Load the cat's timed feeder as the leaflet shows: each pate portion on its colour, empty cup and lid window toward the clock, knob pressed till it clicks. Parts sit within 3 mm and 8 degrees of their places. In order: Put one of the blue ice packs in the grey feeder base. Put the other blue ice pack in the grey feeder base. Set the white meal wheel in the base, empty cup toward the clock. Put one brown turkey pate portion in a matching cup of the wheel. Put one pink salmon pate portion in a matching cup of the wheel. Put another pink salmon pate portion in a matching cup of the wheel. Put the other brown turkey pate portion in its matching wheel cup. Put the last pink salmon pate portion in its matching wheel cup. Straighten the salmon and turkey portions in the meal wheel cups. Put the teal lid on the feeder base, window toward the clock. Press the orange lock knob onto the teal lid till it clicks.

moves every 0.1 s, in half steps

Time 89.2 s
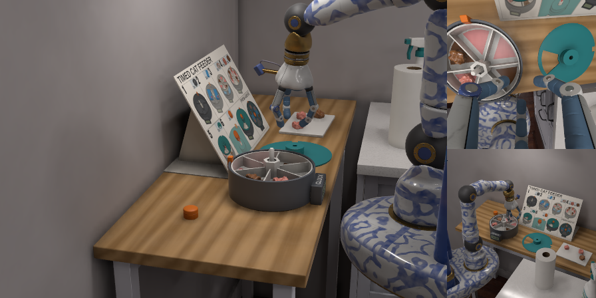C521 R538619616494599512581498559046t500469647i527515647m473515647e609536569

R523500606508538511500
R523502606508538511500
R524504607508536511500
R523502606508536514500
R524500605508536514500
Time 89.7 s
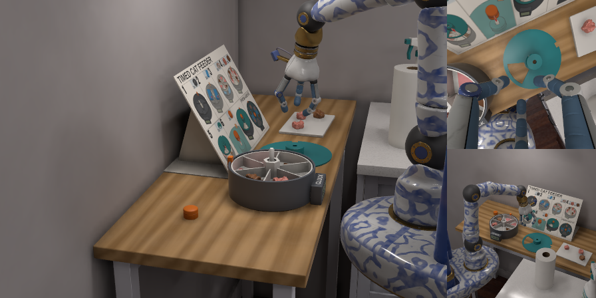C521 R544619643489597520595505529046t500469647i527515647m473515647e606536574

R524502605505536514500
R522504609505536514500
R521506610503536513500
R518512609500534510500
R515520612495534506500
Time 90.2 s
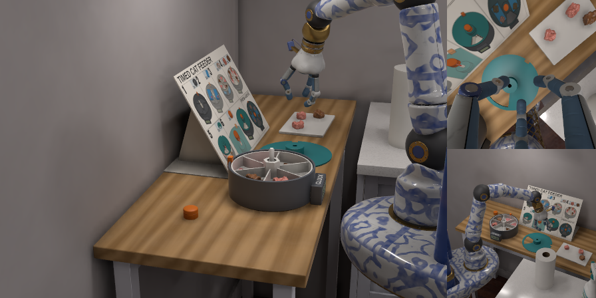C521 R550621671487596525599514498046t500469647i527515647m473515647e598539586

R509530611488532501500
R506536611483530498500
R501542610478526494500
R498546607476524491500
R498548600477524490500
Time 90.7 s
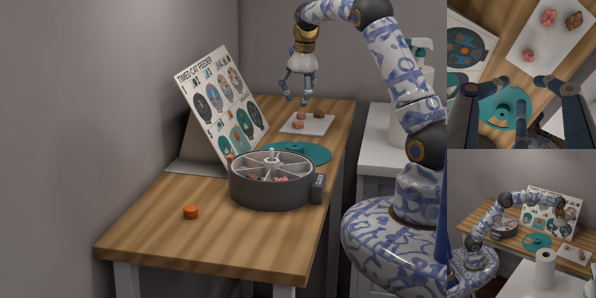C521 R552631699496600508596506471046t500469647i527515647m473515647e583555615

R498546587482520489500
R498542554488514494500
R499538526495506496500
R500520507
hold
